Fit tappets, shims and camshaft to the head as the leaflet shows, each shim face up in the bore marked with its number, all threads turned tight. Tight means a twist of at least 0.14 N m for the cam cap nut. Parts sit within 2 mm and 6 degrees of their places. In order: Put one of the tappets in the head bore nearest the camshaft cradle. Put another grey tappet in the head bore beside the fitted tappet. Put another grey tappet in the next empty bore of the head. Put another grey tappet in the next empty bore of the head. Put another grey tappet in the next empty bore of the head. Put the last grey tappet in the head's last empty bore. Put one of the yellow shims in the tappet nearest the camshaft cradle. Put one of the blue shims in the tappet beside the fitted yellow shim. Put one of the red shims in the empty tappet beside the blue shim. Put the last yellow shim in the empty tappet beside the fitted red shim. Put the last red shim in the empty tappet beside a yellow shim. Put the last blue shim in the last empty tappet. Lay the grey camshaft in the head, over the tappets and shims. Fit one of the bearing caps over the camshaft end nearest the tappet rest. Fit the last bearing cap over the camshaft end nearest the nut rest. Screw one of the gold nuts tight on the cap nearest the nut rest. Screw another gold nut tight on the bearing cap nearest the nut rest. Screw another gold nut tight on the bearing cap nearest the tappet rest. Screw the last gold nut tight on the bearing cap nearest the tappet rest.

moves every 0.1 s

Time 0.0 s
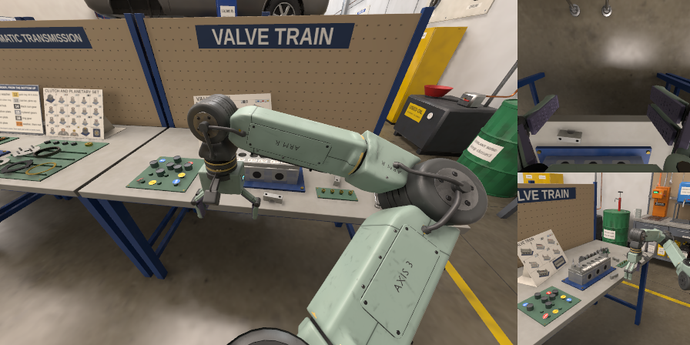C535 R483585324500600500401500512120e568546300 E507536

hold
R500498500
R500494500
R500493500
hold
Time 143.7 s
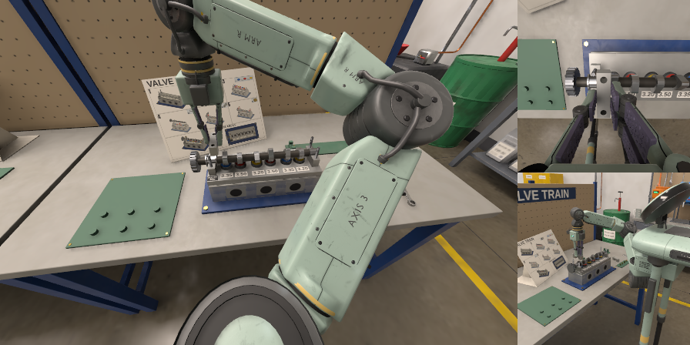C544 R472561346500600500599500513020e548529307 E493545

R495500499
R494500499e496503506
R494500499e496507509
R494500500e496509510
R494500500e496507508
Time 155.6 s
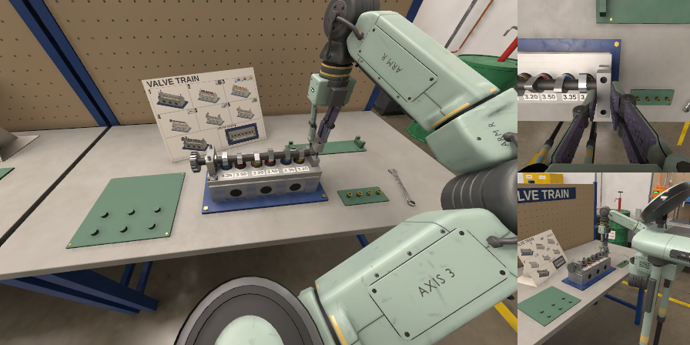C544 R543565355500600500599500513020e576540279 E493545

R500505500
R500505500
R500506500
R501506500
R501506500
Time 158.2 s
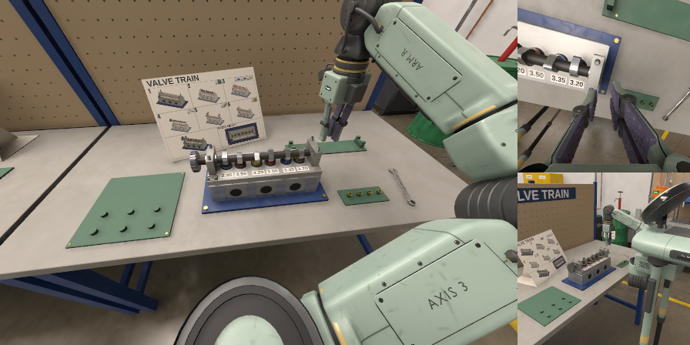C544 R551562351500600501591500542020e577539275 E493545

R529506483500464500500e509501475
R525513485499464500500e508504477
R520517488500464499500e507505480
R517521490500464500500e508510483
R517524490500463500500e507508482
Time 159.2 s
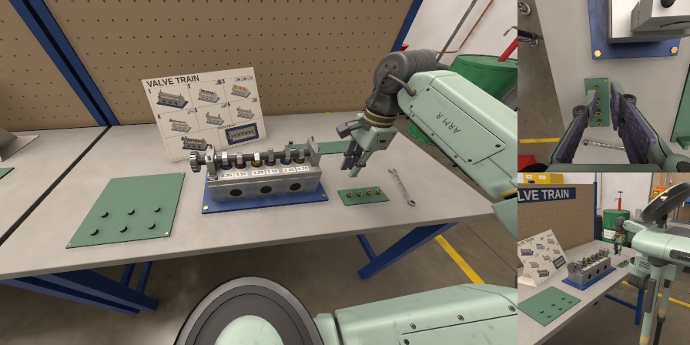C544 R569583340500600500492500600020e585548255 E493545

R514530492500465500500e506515487
R513529492500466500500e505513487
R512527493500469500500e502506487
R509523495500479499500
R504518497500490500500
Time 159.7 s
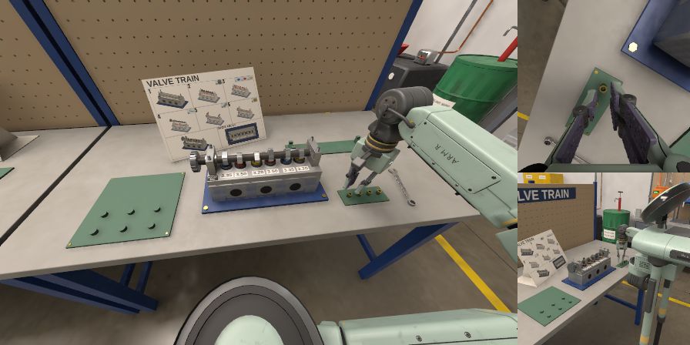C544 R575599337500600500440500580020e587553249 E493545

R501510499500497500500
hold
hold
R500505500
R500510500
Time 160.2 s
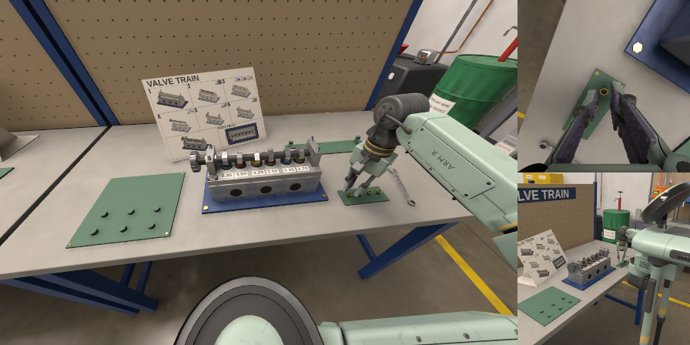C544 R575601337500600500439500579020e588554248 E493545

R500513500
R499510500
R499507500
hold
hold
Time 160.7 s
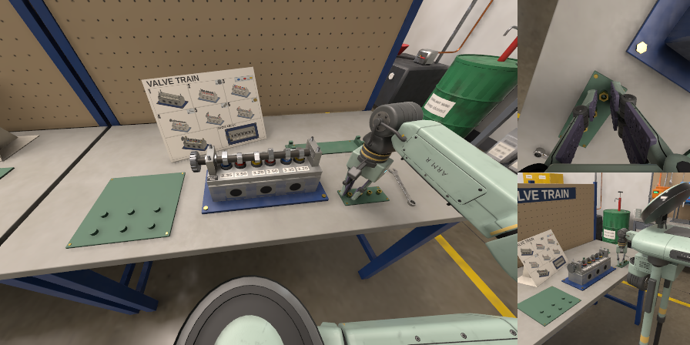C544 R575605337500600500439500580020e588557248 E493545

R500500500500500500489
hold
hold
hold
hold
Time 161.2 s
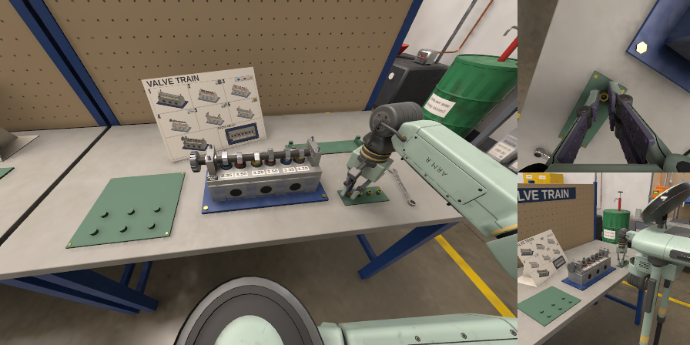C544 R575605337500600500439500580013e588557248 E493545

hold
hold
hold
R500492500
R500484501500499500500
R497474503500496500500
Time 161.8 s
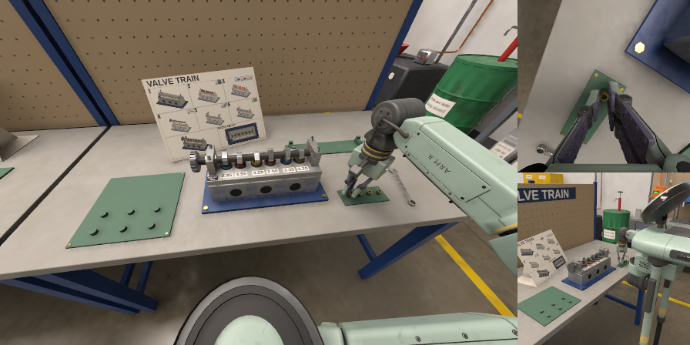C544 R575602337500600500439500579012e588555248 E493545

R492469506500491500500
R486460511500485500500
R480454516500479500500
R478452518500477500500
R478453518500476500500
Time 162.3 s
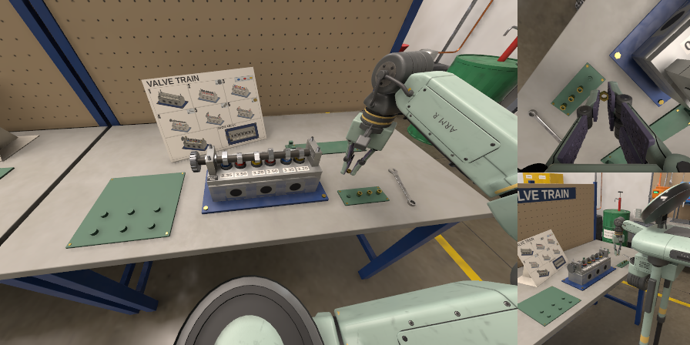C544 R568582343500600500420500559012e585547258 E493545

R477454519500475500500
R474455522500474500500
R468464525500474500500
R465474528500475499500
R463486530500477499500
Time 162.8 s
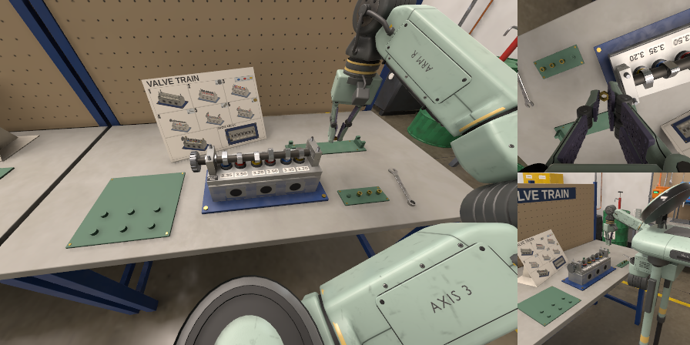C544 R555563353500600500403500523012e577539276 E493545

R466496528500480500500e483495534
R476505520500486500500
R487510511500493500500
R495508504
hold
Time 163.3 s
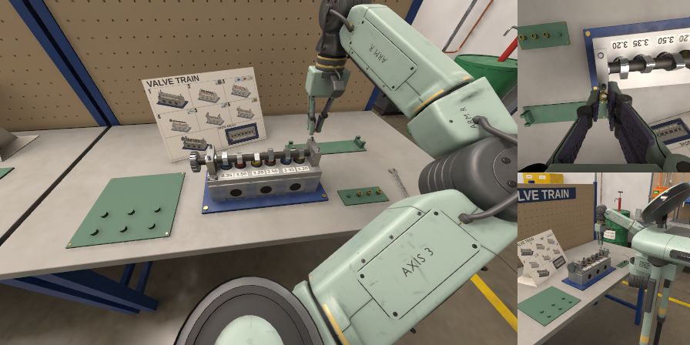C544 R542563363500600499400500497012e572539286 E493545

hold
hold
R501501499501502500500
R501502497501506500500
R501503496500508500500
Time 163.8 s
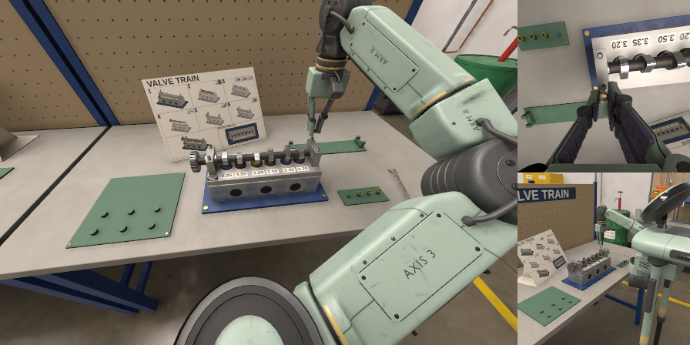C544 R543563362500600501400500501012e573539285 E493545

R500504497
R500506499
R500507500
R500506500
R500504500
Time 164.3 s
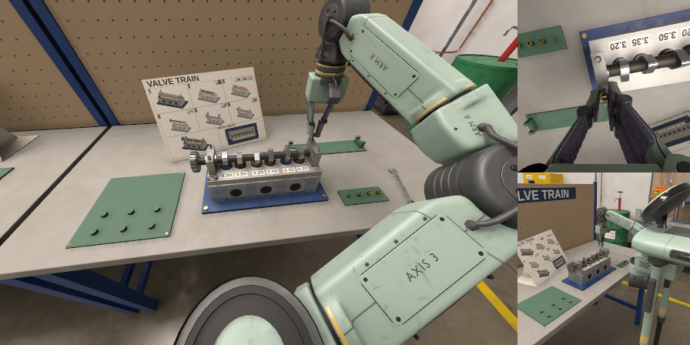C544 R543566362500600500400500505012e574540284 E493545

R500504500
R500504500
R500503500
R500503500
R500504500
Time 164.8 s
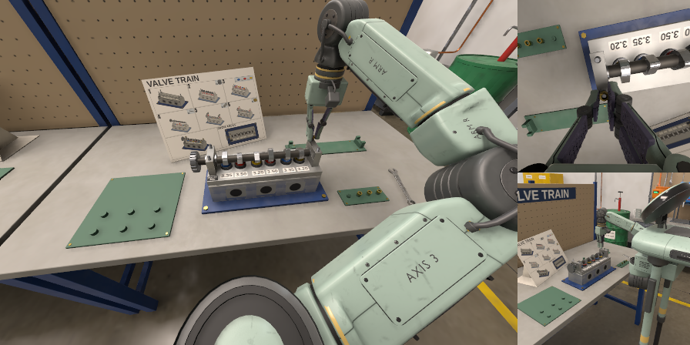C544 R543568362500600500400500505012e574541284 E493545

R500504500
R500503500
R500502500
hold
hold
R500501500500525500500
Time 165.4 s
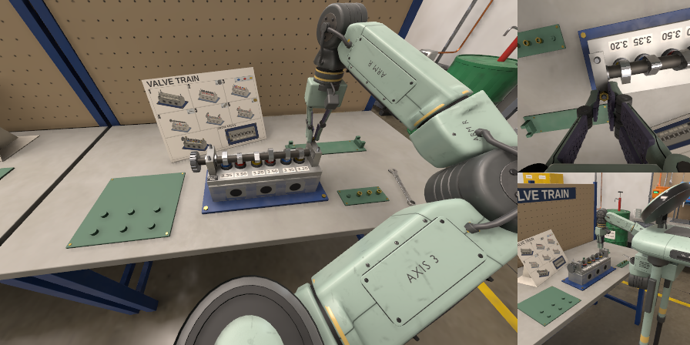C544 R543569362500600500400500505012e575541284 E493545

R500500500500549500500
R500500500500561500500e497488493
R500500500500561500500e498493496
R500500500500561500500e500499498
R500500500500562500500e500499499
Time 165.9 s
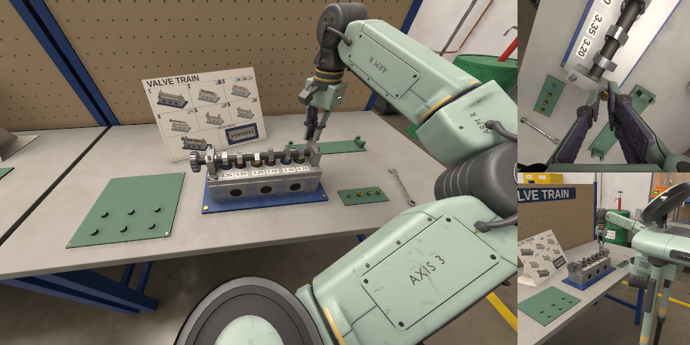C544 R543569361500600500448500585012e573537282 E493545

R500500500500563500500e500500499
R500500500500562500500e500500499
R500500500501561500500e502504500
R500500500501562500500e501500499
R500500500500562500500e501502500
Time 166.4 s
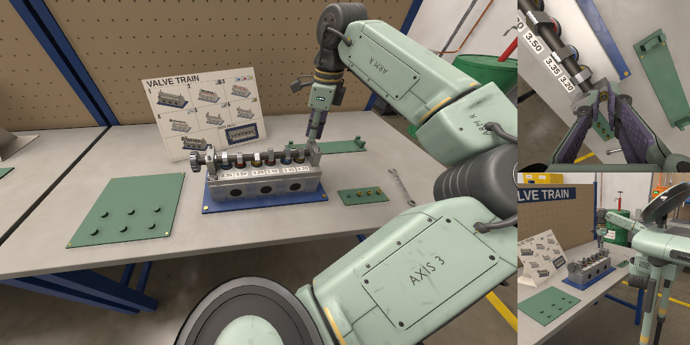C544 R542569361500600500542500591012e574537282 E493545

R500500500500563500500e499498499
R500500500500563500500e500501500
R500500500500561500500e499498500
R500500500500562500500e500501502
R501500500500563500500e500498499
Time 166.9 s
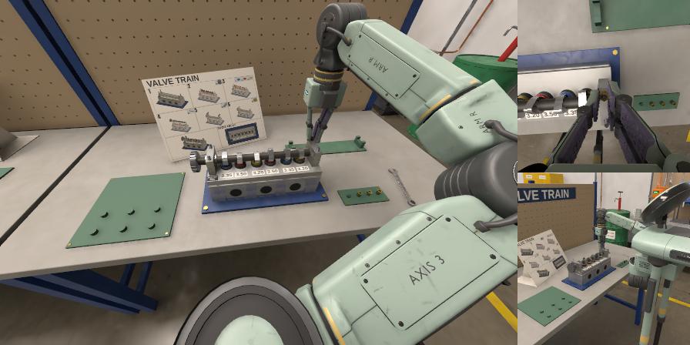C544 R542569362500600500600500504012e573537282 E493545

R501500500500562500500e501502500
R501500500500562500500e499498498
R500500500500562500500e500502501
R500500500500561500500e500498499
R501500500500561500500e501502501
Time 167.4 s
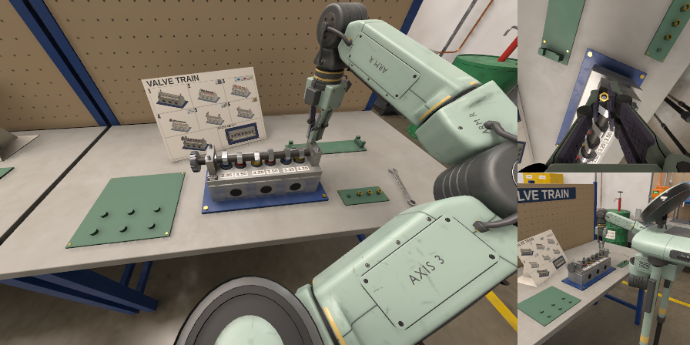C544 R542569362500600500540500408012e573537282 E493545

R501500500500562500500e500500500
R501500500500563500500e500501500
R500500500500558500500e499496498
R500500500500537500500
hold
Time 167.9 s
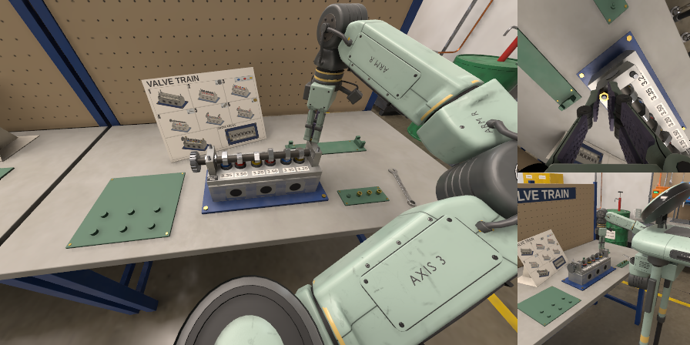C544 R543569362500600500447500415012e573536281 E493545

R500500500500503500500
hold
hold
R500500500500500500510
hold
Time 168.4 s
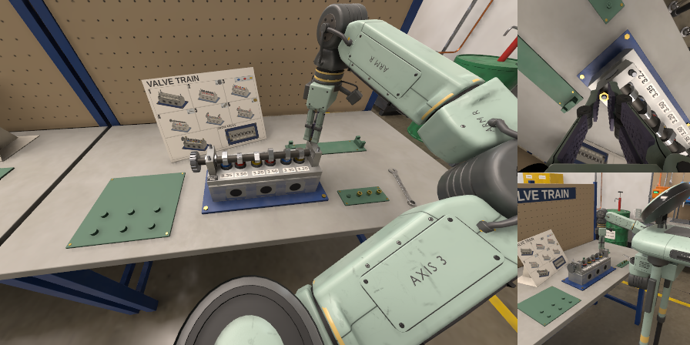C544 R543569362500600500445500417013e573536281 E493545

hold
hold
R500500500500495500500
R501500500500475500500
R502499500500453500500
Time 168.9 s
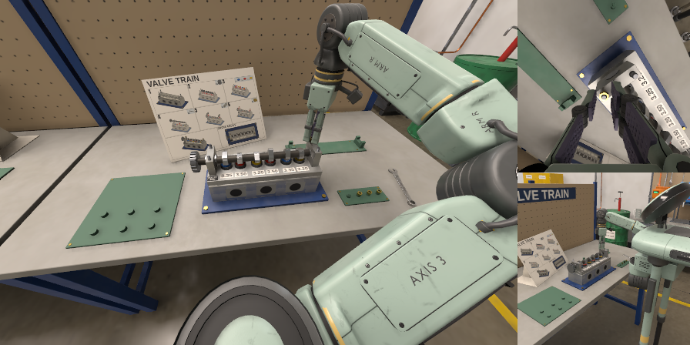C544 R543569362500600500457500410022e574537282 E493545

R502500500500442500500
R500500501500438500500
R499500501500439499500e500505505
R499500501500439499500e499500502
R499500500500438500500e499497499
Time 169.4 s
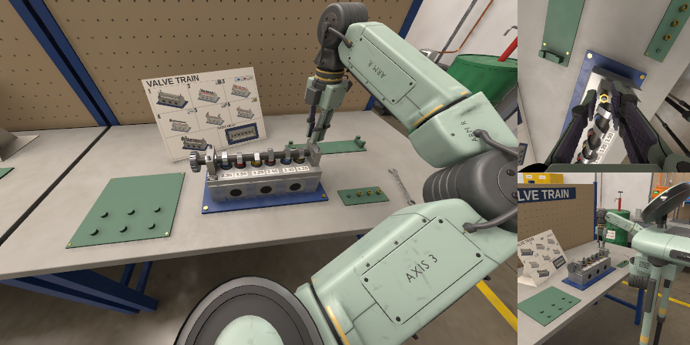C544 R543569362500600500557500418022e575542284 E493545

R499501501500438500500
R499500501500439500500e499499500
R499500500500438500500
R499499499500439500500e499495498
R499500500500437500500
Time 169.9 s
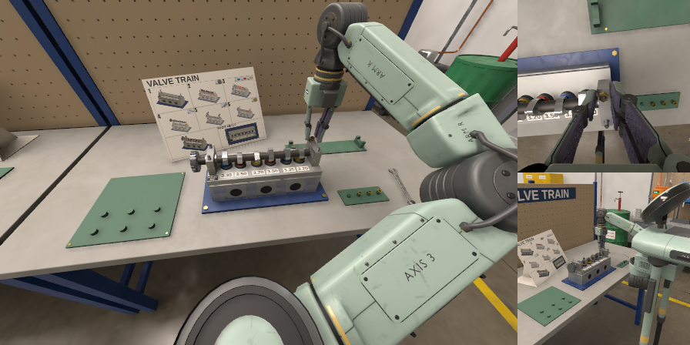C544 R542569362500600500599500513022e575542285 E493545

R499500499500439500500e500497498
R499501499500437500500e500500500
R500500499500439500500e499496497
R500500499500437500500e500501500
R500500499500439500500e501501499
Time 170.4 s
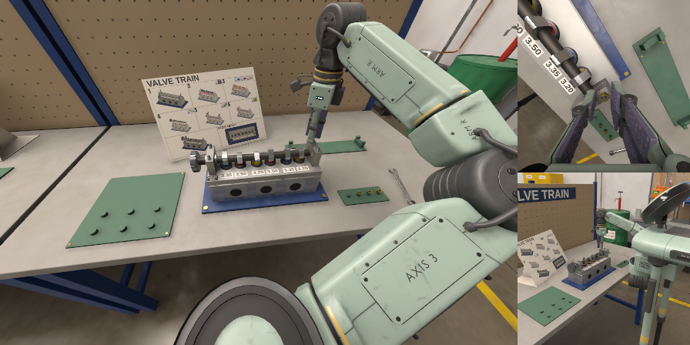C544 R542569362500600500535500594022e574541284 E493545

R500500499500437500500e501501499
R500500499500438500500e501499498
R501500499500437500500e501500498
R501500499500439500500e501500498
R501500499500438500500e500500498
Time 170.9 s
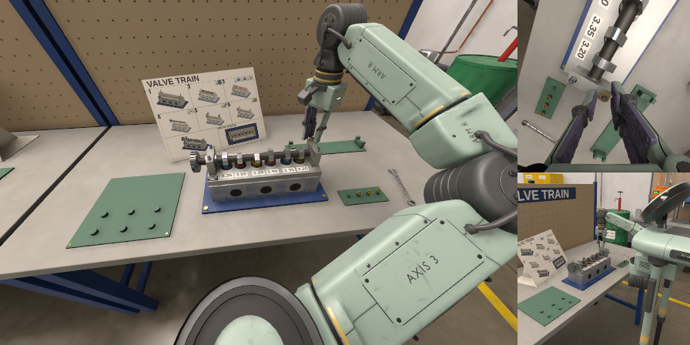C544 R542569361500600500432500574022e575542284 E493545

R501500500500439500500
R501500500500441500500e501506503
R501500500500462500500
R500500499500485499500
R500500500
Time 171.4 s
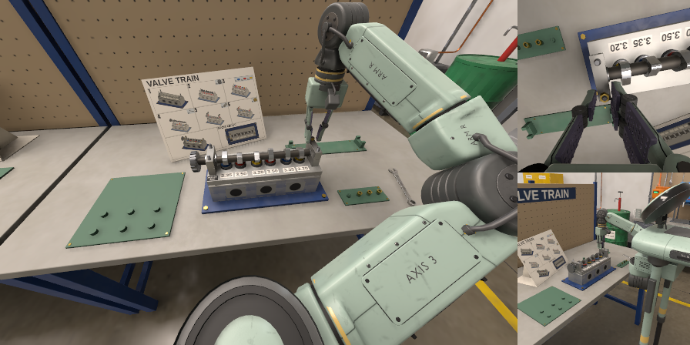C544 R543569361500600500400500506022e575543285 E493545

R500500501500500500500
hold
R500500500500500500488
hold
hold
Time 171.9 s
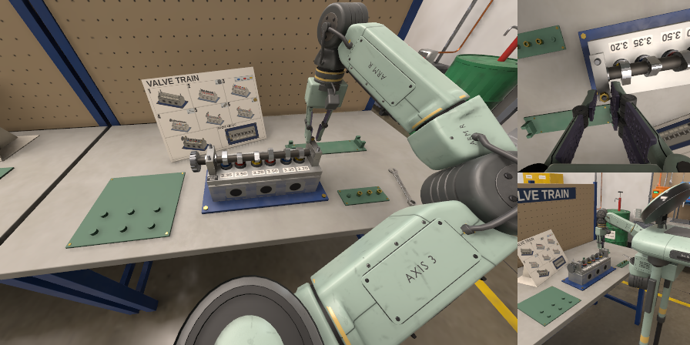C544 R543569361500600500400500506020e575543285 E493545

hold
hold
hold
R500499499500504500500
R500499499500524500500
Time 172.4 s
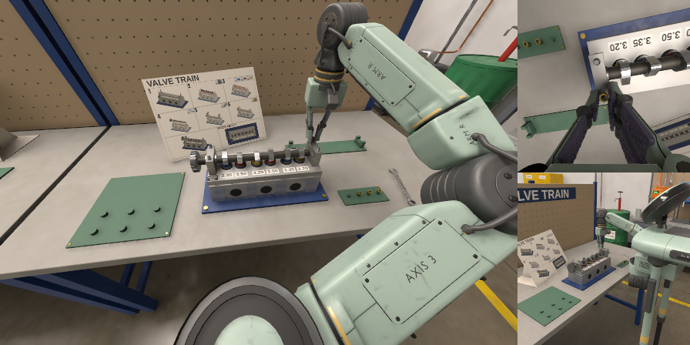C544 R543569361500600500400500507013e575543285 E493545

R500500500500547500500e497485492
R500500500500560500500
R499500500500562500500e496485493
R499500500500563500500e498493497
R499500500500562500500e499497499
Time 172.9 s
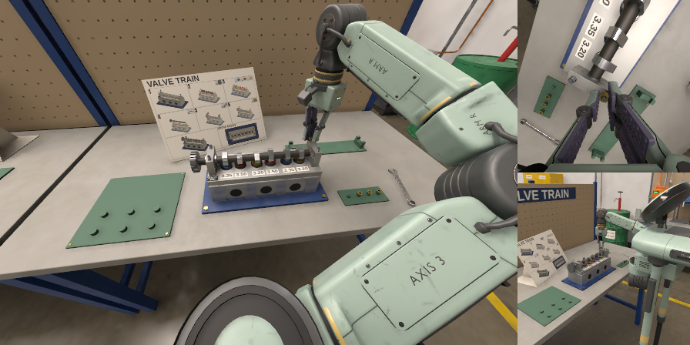C544 R542569361500600500448500586013e574537282 E493545

R500500500500562500500e499499500
R500500501500562500500e500502501
R500500501500562500500e500501500
R500500501500562500500e500501501
R500500501500561500500e499499500
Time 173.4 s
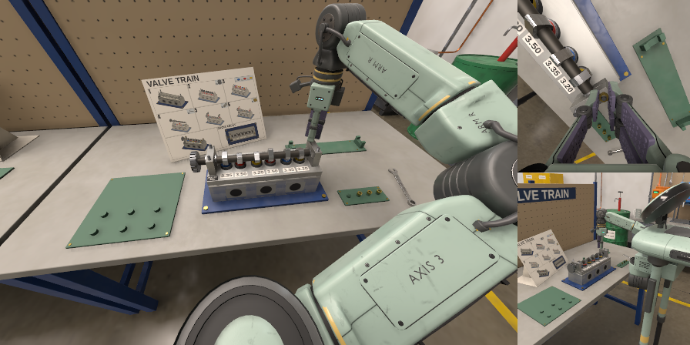C544 R542569362500600500553500585013e573537282 E493545

R500500501500561500500e500500500
R501500501500562500500e500499499
R501500501500562500500e501502500
R501500500501562500500e500500499
R501500500500562500500e500500500
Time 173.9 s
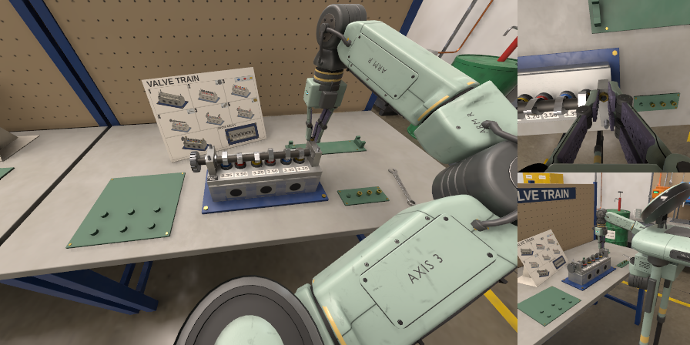C544 R543569362500600500600500493013e573537282 E493545

R501500500500562500500e500498499
R501500500500561500500e501501500
R501500500500562500500e500499498
R501500500500561500500e500501500
R501500499500563500500e500499498
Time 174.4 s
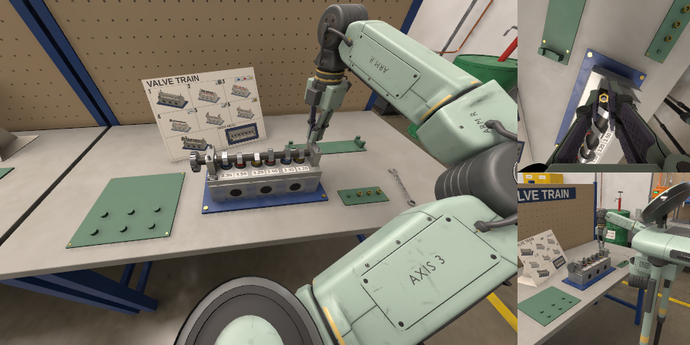C544 R543569362500600500541500409013e573537282 E493545

R501500499500563500500e501501499
R501500499500563500500e501500499
R501500499500558500500e500499499
R501500500500537500500
R501500500500515500500
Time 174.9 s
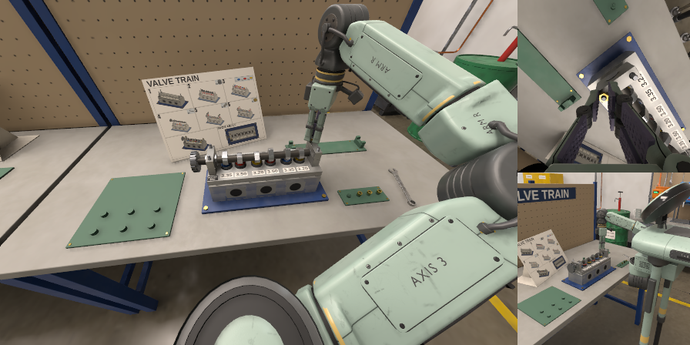C544 R543569361500600500447500415013e573536281 E493545

hold
hold
R501500500500500500510
R501500500500500500509
hold
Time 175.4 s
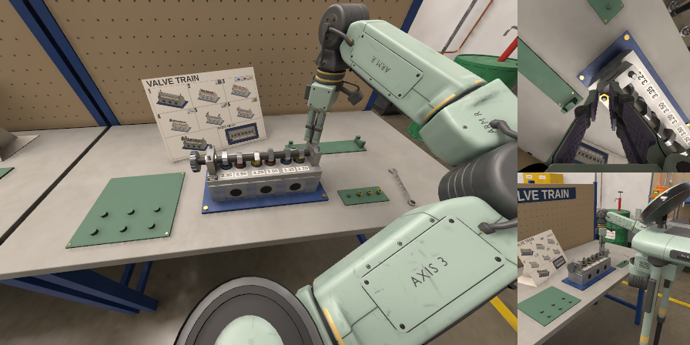C544 R543569361500600500445500417019e573536281 E493545

hold
R500500500500495499500
R500500500500475499500
R500500501500453500500
R500500502500442500500
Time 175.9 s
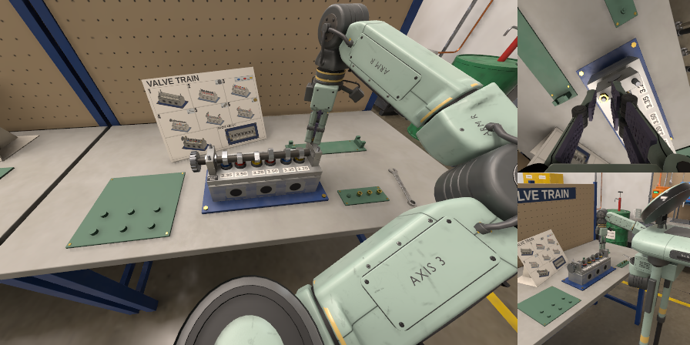C544 R543569361500600500464500407022e574539282 E493545

R499500502500438500500e502512508
R499500501500437500500e501506505
R499500500500439500500e501504503
R499500500500438500500e500500501
R498500501500438500500e499500501
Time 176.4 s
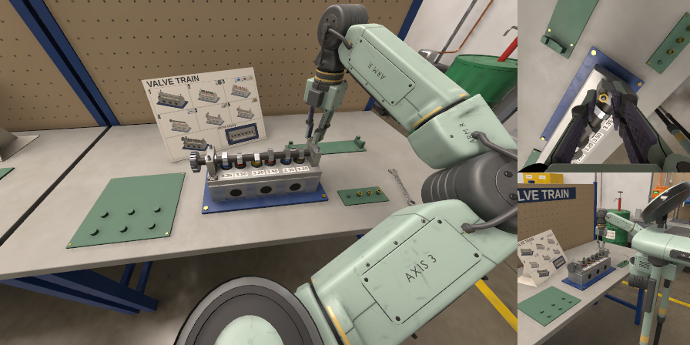C544 R543569362500600500573500432022e575543285 E493545

R499500501500437500500e499497499
R499500500500438500500
R499500499500438500500e500498499
R498500500500439500500
R499499499501437500500e499496497
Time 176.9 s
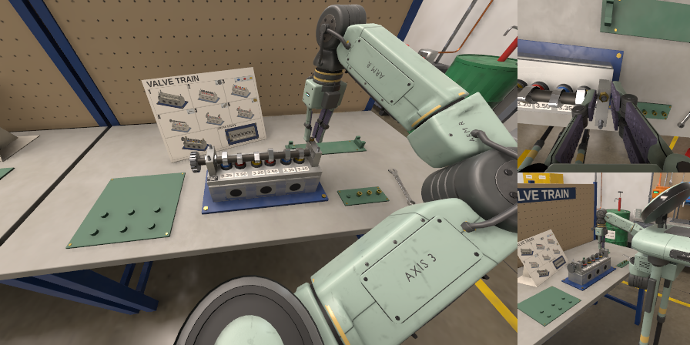C544 R542569362500600500594500533022e575542285 E493545

R499500499500437500500
R500500499500438500500e500497497
R500500500500439500500e501501500
R500500499500438500500e500496497
R500501499500438500500e501501499
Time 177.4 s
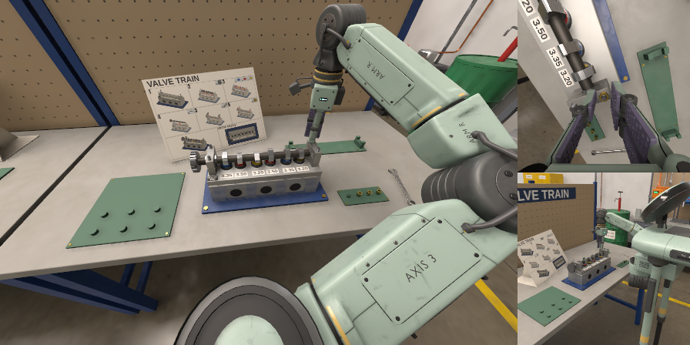C544 R542569362500600500514500599022e575542285 E493545

R500500499500438500500e500497497
R501500499500438500500e501501499
R501500499500439500500e501502499
R501500499500438500500e501502499
R501500499500438500500e501503501
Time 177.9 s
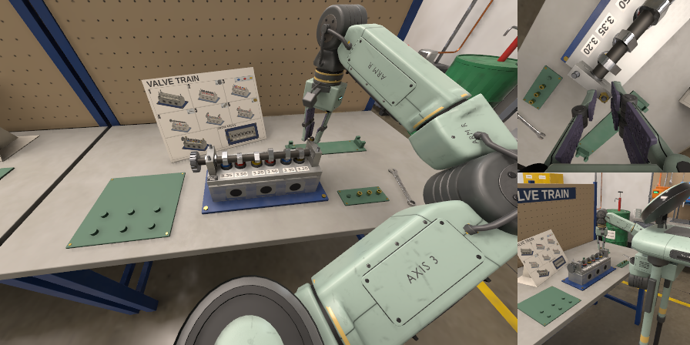C544 R542569361500600500419500558022e575542284 E493545

R501499500500441500500e500498498
R501500500500462500500
R501500500500484499500
hold
R500500500500500500500
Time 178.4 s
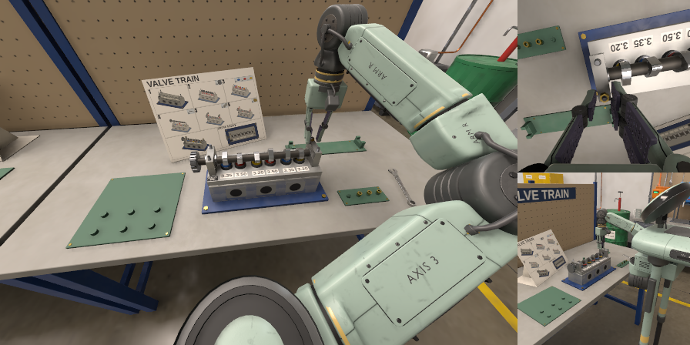C544 R543569361500600500400500506022e575542284 E493545

R500500500500500500488
hold
hold
hold
hold
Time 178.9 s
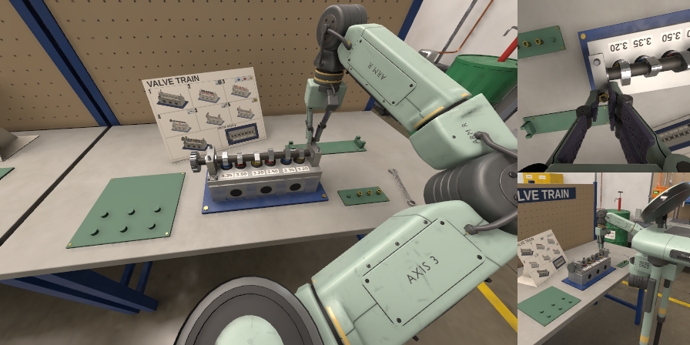C544 R543569361500600500400500505013e575542284 E493545

hold
R500500500500505500497
R500500500500525500497
R500500500500547500497e496484491
R500500500500558500497e496485491
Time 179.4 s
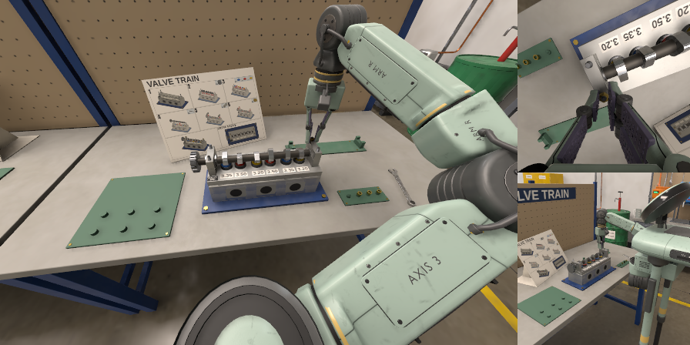C544 R542569361500600500404500527013e574539283 E493545

R500500500500562500497e498493496
R500500501500562500497e499498499
R500500501500563500497e500500500
R500500501500561500497e500501501
R500500501500561500497e500501501
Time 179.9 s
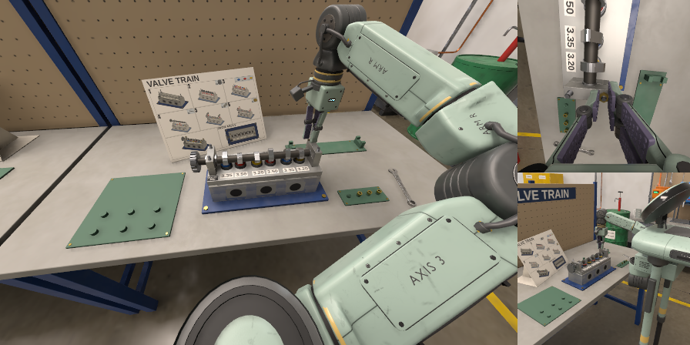C544 R542569361500600500489500599013e574537282 E493545

R500500501500563500500e500500499
R501500501500562500497e499499500
R501500501500562500497e500500500
R501500501500563500500e500500500
R501500500500562500500e500501501
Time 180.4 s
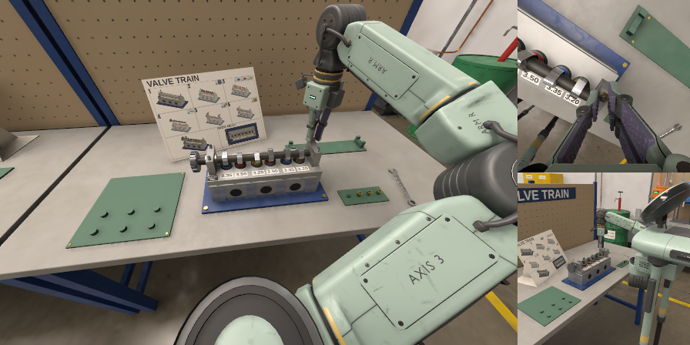C544 R542569362500600500583500555013e573537282 E493545

R501500500500562500500e500500500
R501500500500563500497e500500501
R501500500500562500500e500499500
R501500500500562500500e500500500
R501500500500561500500e500499499
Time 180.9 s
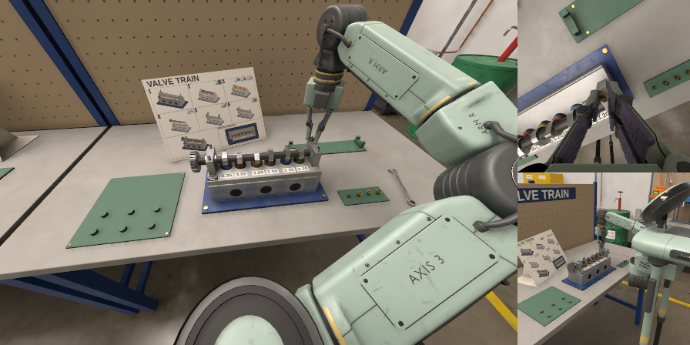C544 R543569362500600500588500452013e573537282 E493545

R501500499500563500500e500500499
R501500499500562501500e500499499
R501500499500562501500e501501499
R500500499500561500500e500500501
R500500499500562500500e500499499
